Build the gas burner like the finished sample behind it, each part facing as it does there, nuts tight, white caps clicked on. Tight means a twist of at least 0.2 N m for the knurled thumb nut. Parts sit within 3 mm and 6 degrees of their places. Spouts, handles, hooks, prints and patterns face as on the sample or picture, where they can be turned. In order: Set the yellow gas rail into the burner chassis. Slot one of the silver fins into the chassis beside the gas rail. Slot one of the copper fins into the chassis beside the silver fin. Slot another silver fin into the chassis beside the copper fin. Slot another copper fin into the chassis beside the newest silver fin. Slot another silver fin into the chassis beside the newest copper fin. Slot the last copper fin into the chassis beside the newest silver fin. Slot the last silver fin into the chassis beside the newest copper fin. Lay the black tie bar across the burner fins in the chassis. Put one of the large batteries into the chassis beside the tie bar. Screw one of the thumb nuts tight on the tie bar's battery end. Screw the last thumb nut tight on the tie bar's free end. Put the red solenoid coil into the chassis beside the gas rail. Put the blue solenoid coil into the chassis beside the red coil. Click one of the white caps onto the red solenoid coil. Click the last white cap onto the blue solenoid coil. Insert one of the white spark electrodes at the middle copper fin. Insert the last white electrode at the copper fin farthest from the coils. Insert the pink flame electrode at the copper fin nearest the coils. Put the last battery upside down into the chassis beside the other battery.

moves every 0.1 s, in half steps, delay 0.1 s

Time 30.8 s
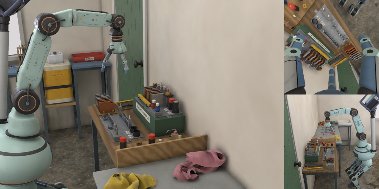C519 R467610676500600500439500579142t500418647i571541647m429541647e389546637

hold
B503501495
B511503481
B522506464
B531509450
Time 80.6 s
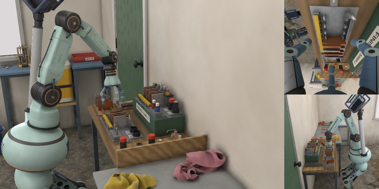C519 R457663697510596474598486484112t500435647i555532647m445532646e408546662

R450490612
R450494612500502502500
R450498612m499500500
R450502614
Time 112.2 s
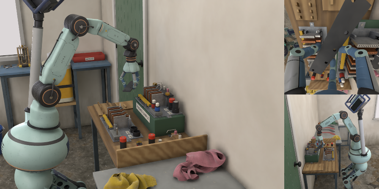C519 R483647710500600501599500489047t500462647i522517645m478517645e417551663

R499558433500450500500m504488497
R499570449498462500500
R499568467498476500500
R498558484500488500500
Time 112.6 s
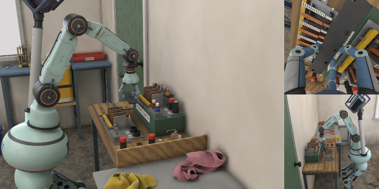C519 R483660694500600501596500527047t500461647i522517645m478517645e418550660

R499540494500496500500i497489497m503488496
R500522498
R500510500
hold
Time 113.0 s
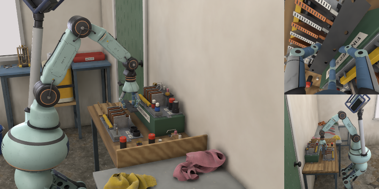C519 R483670692500600501595500532047t500461647i523517645m478517644e422553661

R500500500i498489497m502488497
hold
hold
R498500498
R495502497502500502500
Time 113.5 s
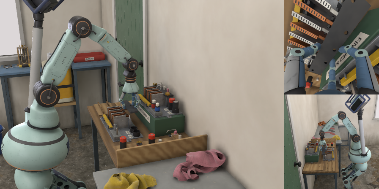C519 R483670692500600501595500532047t500461647i522516644m477516644e423553661

R493504495i499489498m502488498
R492504494503500503500
R492504494503500503500
R494506493503500503500
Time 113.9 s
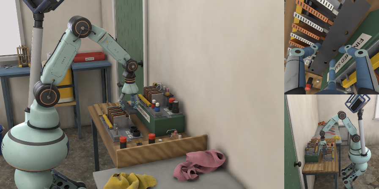C519 R481671691499600503595500532047t500461647i523516644m477516644e422553660

R493506495
R493506495502500502500
R495508497502500502500i500488498m501488498
R500498500500500500500
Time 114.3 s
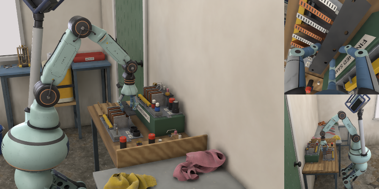C519 R480673690497600504595501532047t500461647i523516645m477516645e423552660

hold
R500500500500500500500
hold
hold
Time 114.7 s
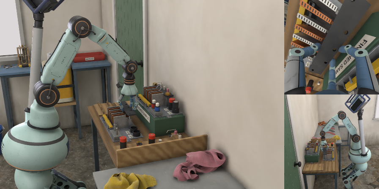C519 R480672690497600504595501532048t500461647i523516645m477516645e423552660

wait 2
R498500500
R497502503
R499504504
R500508502
R500510500
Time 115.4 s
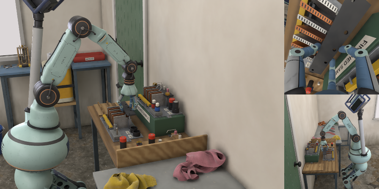C519 R479673690497600504595502532048t500460647i523516645m477516645e423553660

R500510500
R500510500
R500510500
R500508500
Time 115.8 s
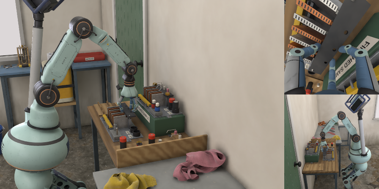C519 R479676690497600504595501532048t500460647i523516645m477516645e424554661

R500508500
R500510500
R500510500
R500506500
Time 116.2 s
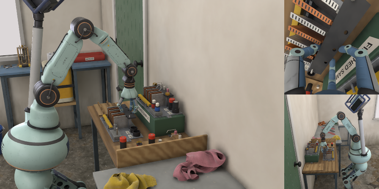C519 R479678690497600504595501532048t500460647i523516645m477516645e425554661

R500498500
hold
R500500500
hold
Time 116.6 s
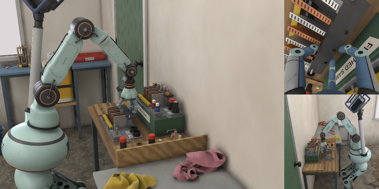C519 R480678690497600504595502532048t500460647i523515645m477516645e425555661

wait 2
Rt500513497i499494499m501493499
Rt500504500i500498500m500498500
R500496498t500499500i501500500m499501500
R500492498t500497500i503501500m497501500
R500488500t500495499i507503500m493503500
R500486500t500493499i514506501m486506501
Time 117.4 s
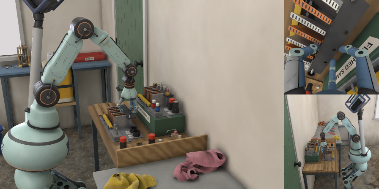C519 R479677690497600504595501532051t500458647i524517645m476517645e425554661

R500486500m488504501
R500486500t500498500i508503501
R500490500m496501501
Rt500502500
